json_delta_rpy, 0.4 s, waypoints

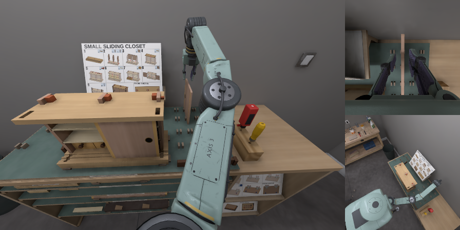R 921 -137 281, 34 -1 -94, -1 -100 0, 32. Base. Camera 242 -5 511, 80 -4 -60, -6 -100 0

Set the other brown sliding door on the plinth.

{"arm": {"position": {"x": 21.3, "y": -0.2, "z": -58.0}}}
